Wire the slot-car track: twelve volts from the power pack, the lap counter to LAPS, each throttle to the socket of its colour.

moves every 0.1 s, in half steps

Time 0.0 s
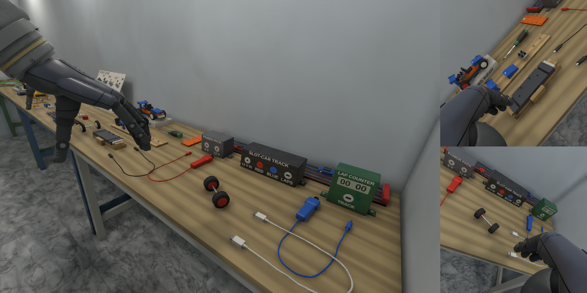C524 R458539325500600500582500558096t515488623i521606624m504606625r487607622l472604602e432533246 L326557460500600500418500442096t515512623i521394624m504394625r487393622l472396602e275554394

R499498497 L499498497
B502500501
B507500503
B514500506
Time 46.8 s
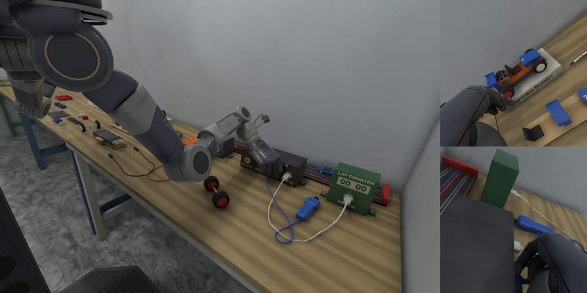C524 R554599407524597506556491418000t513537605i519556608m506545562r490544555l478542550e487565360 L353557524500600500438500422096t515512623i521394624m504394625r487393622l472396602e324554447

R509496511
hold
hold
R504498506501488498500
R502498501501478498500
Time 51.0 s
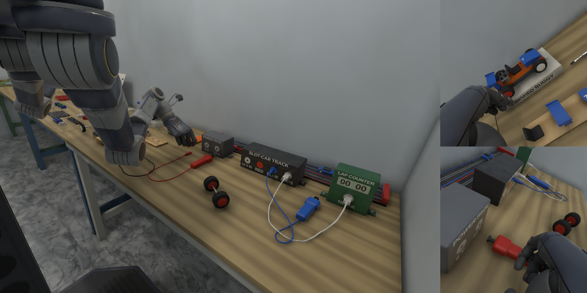C524 R471591449517597519578499437015t517526606i518568608m506544574r490540566l479539559e439567382 L353558524500600500438500422096t515512623i521394624m504394625r487393622l472396602e324554447

R467500516502498501500
R483500507502498501500
hold
hold
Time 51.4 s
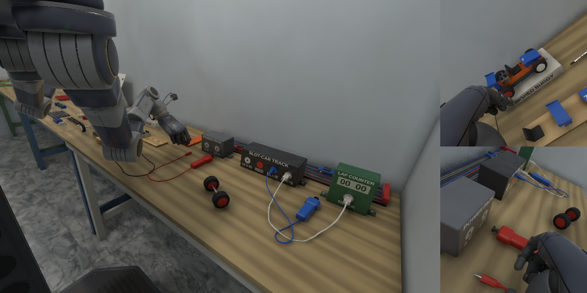C524 R466592451517597520578499438015t517526606i518568608m506544574r490540566l479539559e437566384 L353558524500600500438500422096t515512623i521394624m504394625r487393622l472396602e324554447

hold
R506510500
R511524504500498500500
R518538508
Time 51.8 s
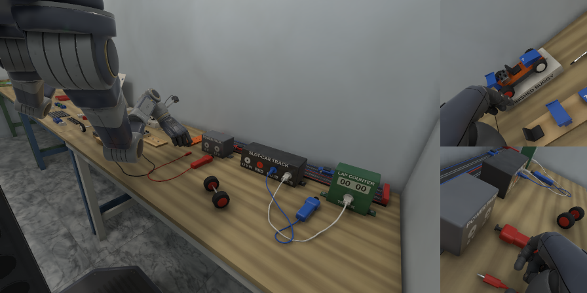C524 R467594452516597520579499438015t517526606i518568608m506544574r490540566l479539559e437566384 L353558524500600500438500422096t515512623i521394624m504394625r487393622l472396602e324554447

R522548509502496501500
R517548506
R510544501
R504534499499498502500
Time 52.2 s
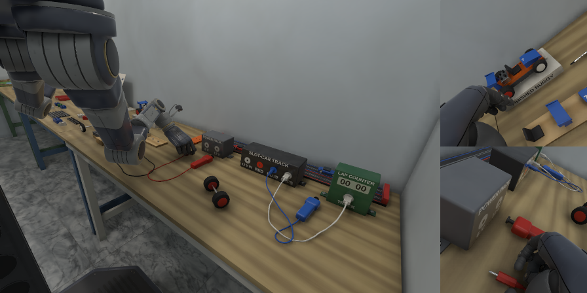C524 R471605454516597521580500439015t517526606i518568608m506544574r490540566l479539559e439567383 L353558524500600500438500422096t515512623i521394624m504394625r487393622l472396602e324554447

R501524498
R501512498
hold
hold
Rt501504500i500496500
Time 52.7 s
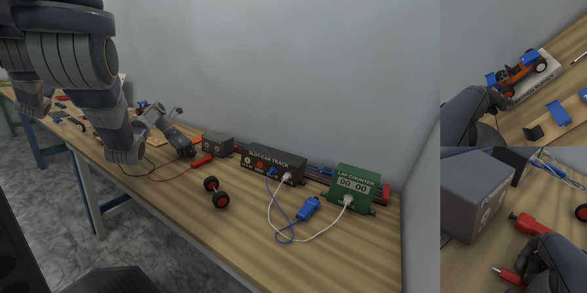C524 R471608454515597521580500440015t517526606i518568608m506544574r490540566l479539559e439567382 L353557524500600500438500422096t515512623i521394624m504394625r487393622l472396602e324554447

Ri500495500
Rt500504500
Ri500495500
Rt500502501
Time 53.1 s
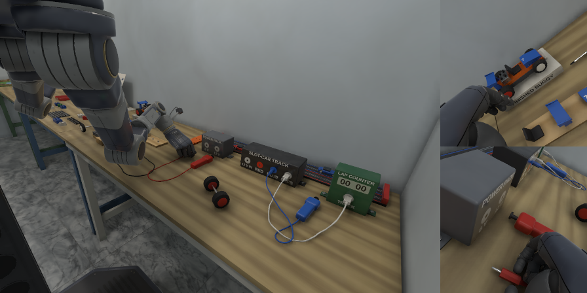C524 R471608454515597521580500440009t518530606i518563607m506544574r490540566l479539559e439567382 L353558524500600500438500422096t515512623i521394624m504394625r487393622l472396602e324554447

Rt500502501i501495501
Rt500503500i501495500
Rt500504500i501495500
Ri500495500
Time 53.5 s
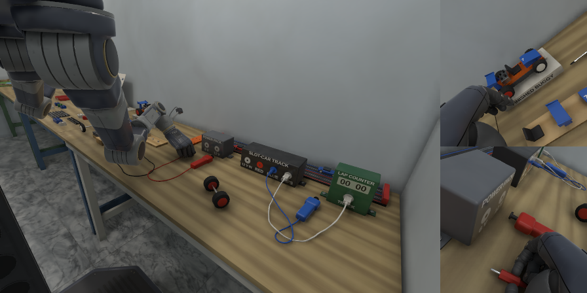C524 R471608454515597521580500440003t518533606i519557608m506544574r490540566l479539559e439567382 L353558524500600500438500422096t515512623i521394624m504394625r487393622l472396602e324554447

Rt500503498i500496498
Rt502514492i503487491m500500497r500500497l500501498
Rt503523486i505480484l501500497
Rt503524484i505478483m500500497r500500497l501500497
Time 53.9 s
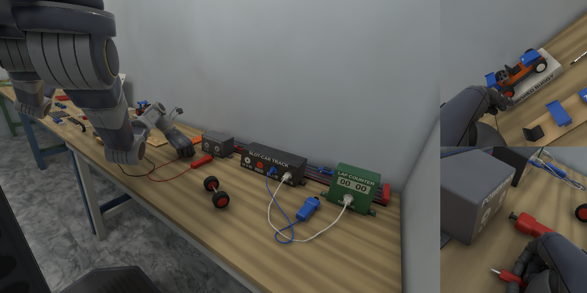C524 R471608454515597520580500440000t518535605i519555606m507544572r490540564l479539558e439567382 L353558524500600500438500422096t515512623i521394624m504394625r487393622l472396602e324554447

Rt503523486i505478485m500500497r500500497l501501497
Rt502520488i504480487m500500497r500500497l501501498
Rt502516492i503484491m500500497r500500497l500500498
Rt502513493i503486492m500500497r500500497l500500498
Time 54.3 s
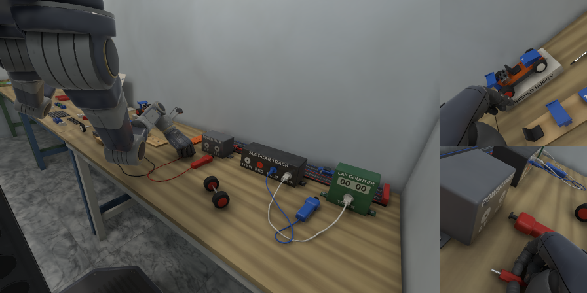C524 R471608454515597520580500440000t517535605i519556607m507544568r490540561l479540555e439567382 L353557524500600500438500422096t515512623i521394624m504394625r487393622l472396602e324554447

R501498498t503517490i504483489m500500497l500500498
R501488496t503520487i504480486m500500497r500501497l500501498
R501476496t503520488m500500497l500501498
R501460498t502515492i503484490m500500497r500501497
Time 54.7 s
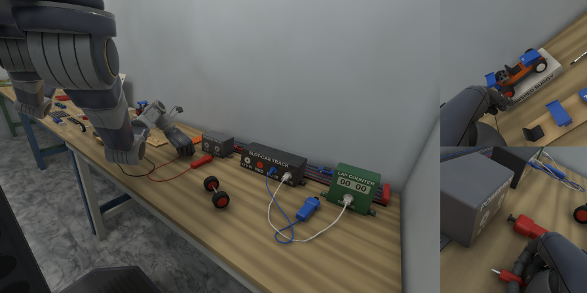C524 R471606454515597520580500440000t518535605i519556607m507544565r490541558l479540552e439567382 L353558524500600500438500422096t515512623i521394624m504394625r487393622l472396602e324554447

R501446496501502498500t501511494i502488493l500501498
R513436485m500501498r500501499l500501499
R528436472499502497500t502511495r499502499
R551458454499502497500
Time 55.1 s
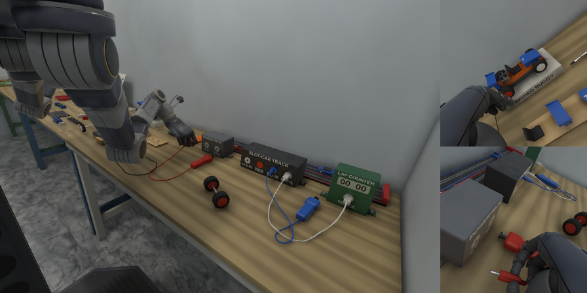C524 R474593451516597520579499439000t517535606i520556608m507545562r490542556l478542550e440567383 L353558524500600500438500422096t515512623i521394624m504394625r487393622l472396602e324554447

R568484441499504497500t502514493i501486491m500501501
R575500432499504497500
R578504431497502497500t502511494i501488493
R578504431497502497500
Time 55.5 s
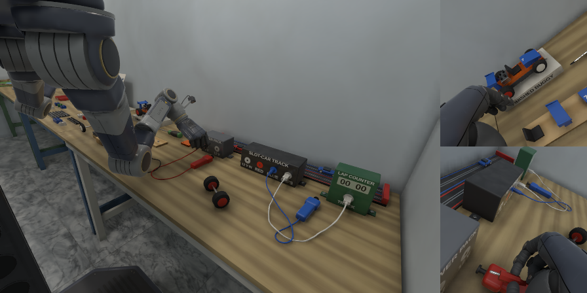C524 R490591438518597518578497438001t517535606i520556608m507545563r490543555l478542550e445573374 L353557524500600500438500422096t515512623i521394624m504394625r487393622l472396602e324554447

R575502432499504497500
R575502432499504497500
R577504433497502497500
R575504432497502497500
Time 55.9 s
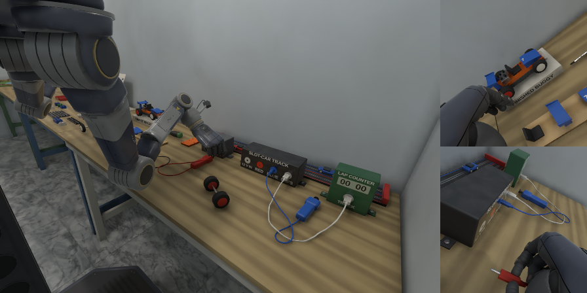C524 R507592423520597516577495436001t518535606i519556608m507546563r490543555l478542550e449576366 L353558524500600500438500422096t515512623i521394624m504394625r487393622l472396602e324554447

R575504432499504496500
R573508434499504496500
R567516438
R560524446499502497500
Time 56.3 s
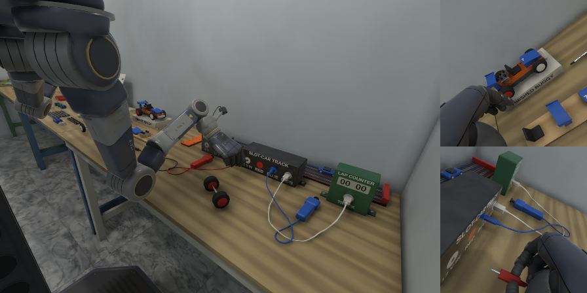C524 R523594409522596515575493435001t518535606i519556608m507546563r490543555l478542550e450578359 L353558524500600500438500422096t515512623i521394624m504394625r487393622l472396602e324554447

R553526454499502497500t502513494i503487492
R539524465t501511495i502488493
R525518475
R511510485i502488492
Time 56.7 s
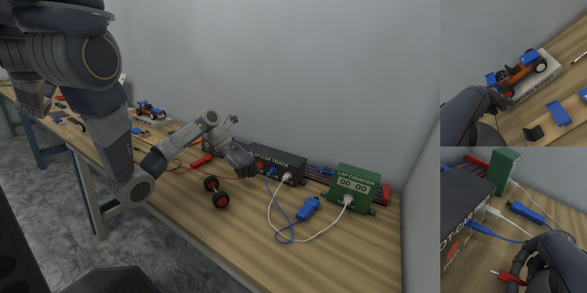C524 R531599402523596514575492434001t518535606i522555608m507546563r490543555l478542550e451579356 L353558524500600500438500422096t515512623i521394624m504394625r487393622l472396602e324554447

hold
R501500498
hold
R500500500500502500500
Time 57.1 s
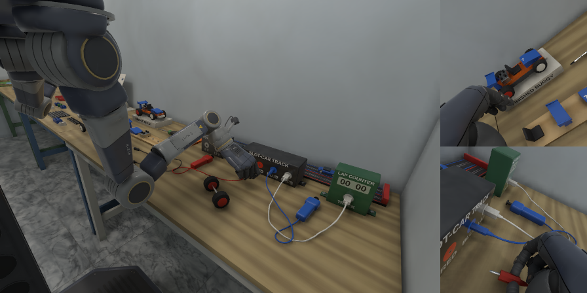C524 R532600401523596514575492434001t517535606i520556608m507546563r490543555l478542550e451579355 L353558524500600500438500422096t515512623i521394624m504394625r487393622l472396602e324554447

R506498506498504499500
R512498515497506501500
R518498521499508504500
R521498524499510504500
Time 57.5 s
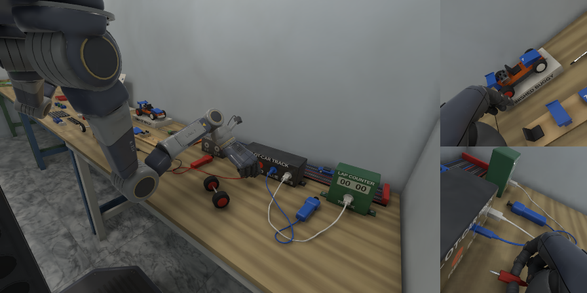C524 R534600405523597512572491431001t517535606i519555608m507546563r490543555l478542550e453578361 L353558524500600500438500422096t515512623i521394624m504394625r487393622l472396602e324554447

R518498521499508502500
R512498515499506502500
R506498506
Rt503511494
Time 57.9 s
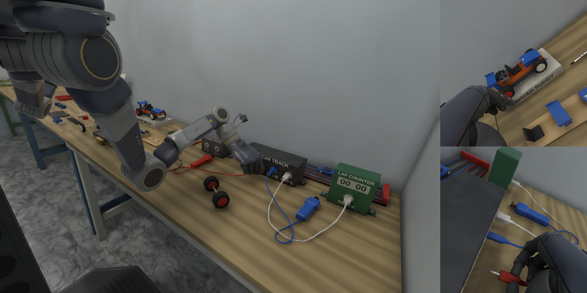C524 R537600408522597510569492428001t517535606i519555608m507546563r490543555l478542550e456575367 L353558524500600500438500422096t515512623i521394624m504394625r487393622l472396602e324554447

hold
hold
hold
hold
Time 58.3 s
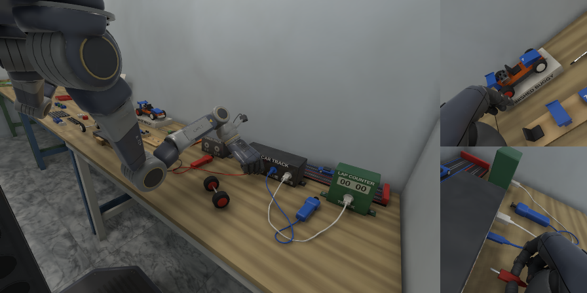C524 R537600408522597510569492428001t519535606i519555608m507546563r490543555l478542550e456575367 L353558524500600500438500422096t515512623i521394624m504394625r487393622l472396602e324554447

R504500501503496499500
R509500505503494499500
R510498508501492498500
R509498509501494498500
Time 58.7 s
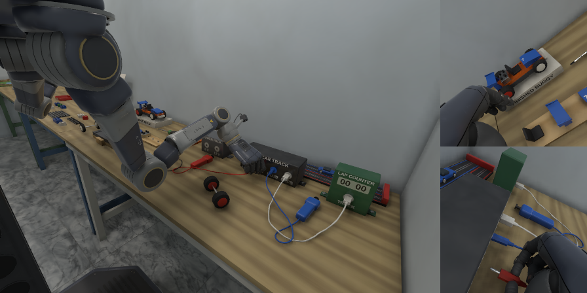C524 R539599410522597512571492431001t519535606i519555608m507546563r490543555l478542550e456575367 L353558524500600500438500422096t515512623i521394624m504394625r487393622l472396602e324554447

R509500509
R511500510502498501500
R510498508
R507500504500500500500
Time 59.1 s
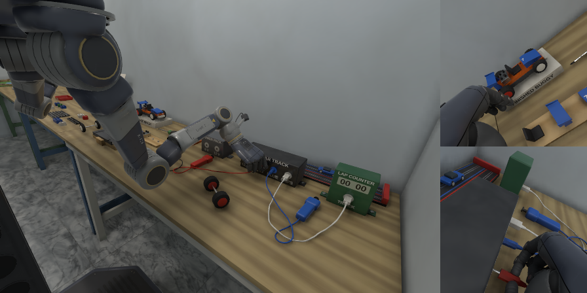C524 R541600412522597513573492432001t519535606i519555608m507546563r490543555l478542550e458574369 L353558524500600500438500422096t515512623i521394624m504394625r487393622l472396602e324554447

R506498506500504500500t501513494i502487492
R507498511501506498500t502515492i502485490
R509498511501506498500t503518490i503482487
R510498514502506501500t505520488i504480485
